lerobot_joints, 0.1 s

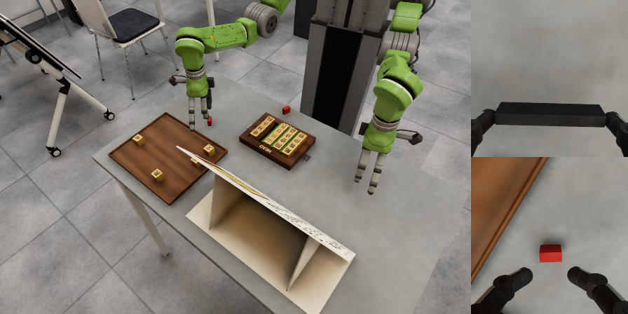R joints 13 -13 57 63 128 137 -91, 480 -288 63, 0 0 -100, -89 -45 0, 126, tips 18 -99 131, 18 104 128, -18 24 147, -18 -24 147. L joints 9 -17 57 72 120 147 -61, 461 264 85, 0 2 -100, 99 13 1, 126, tips 18 99 131, 18 -103 128, -18 -57 147, -18 60 147. Torso joints 772. Base. Camera 1083 268 782, -52 -37 -77, -52 85 -6
{"right_j1.pos": 12.7, "right_j2.pos": -12.7, "right_j3.pos": 57.0, "right_j4.pos": 63.0, "right_j5.pos": 128.4, "right_j6.pos": 136.6, "right_j7.pos": -91.1, "right_grip.pos": 100, "right_thumb_x.pos": 18.4, "right_thumb_y.pos": -99.4, "right_thumb_z.pos": 131.3, "right_index_x.pos": 18.4, "right_index_y.pos": 104.0, "right_index_z.pos": 127.7, "right_middle_x.pos": -18.4, "right_middle_y.pos": 24.3, "right_middle_z.pos": 146.6, "right_ring_x.pos": -18.4, "right_ring_y.pos": -24.2, "right_ring_z.pos": 146.9, "left_j1.pos": 9.2, "left_j2.pos": -17.1, "left_j3.pos": 57.5, "left_j4.pos": 72.2, "left_j5.pos": 119.8, "left_j6.pos": 146.6, "left_j7.pos": -61.2, "left_grip.pos": 100, "left_thumb_x.pos": 18.4, "left_thumb_y.pos": 98.6, "left_thumb_z.pos": 130.9, "left_index_x.pos": 18.4, "left_index_y.pos": -103.5, "left_index_z.pos": 128.2, "left_middle_x.pos": -18.4, "left_middle_y.pos": -57.4, "left_middle_z.pos": 146.7, "left_ring_x.pos": -18.4, "left_ring_y.pos": 60.2, "left_ring_z.pos": 146.7, "t1.pos": 772.4, "forward.pos": 0.0, "left.pos": 0.0, "turn_left.pos": 0.0}

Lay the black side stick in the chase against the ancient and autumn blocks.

{"right_j1.pos": 12.7, "right_j2.pos": -12.6, "right_j3.pos": 56.9, "right_j4.pos": 63.0, "right_j5.pos": 128.5, "right_j6.pos": 136.5, "right_j7.pos": -91.1, "right_grip.pos": 100, "right_thumb_x.pos": 18.4, "right_thumb_y.pos": -99.7, "right_thumb_z.pos": 131.1, "right_index_x.pos": 18.4, "right_index_y.pos": 103.8, "right_index_z.pos": 127.9, "right_middle_x.pos": -18.4, "right_middle_y.pos": 24.0, "right_middle_z.pos": 147.3, "right_ring_x.pos": -18.4, "right_ring_y.pos": -23.8, "right_ring_z.pos": 147.7, "left_j1.pos": 0.9, "left_j2.pos": -18.9, "left_j3.pos": 57.6, "left_j4.pos": 74.2, "left_j5.pos": 118.7, "left_j6.pos": 148.5, "left_j7.pos": -57.1, "left_grip.pos": 100, "left_thumb_x.pos": 18.4, "left_thumb_y.pos": 98.9, "left_thumb_z.pos": 131.2, "left_index_x.pos": 18.4, "left_index_y.pos": -103.2, "left_index_z.pos": 128.3, "left_middle_x.pos": -18.4, "left_middle_y.pos": -55.1, "left_middle_z.pos": 147.0, "left_ring_x.pos": -18.4, "left_ring_y.pos": 57.6, "left_ring_z.pos": 147.4, "t1.pos": 772.4, "forward.pos": 0.1, "left.pos": 0.0, "turn_left.pos": 0.0}
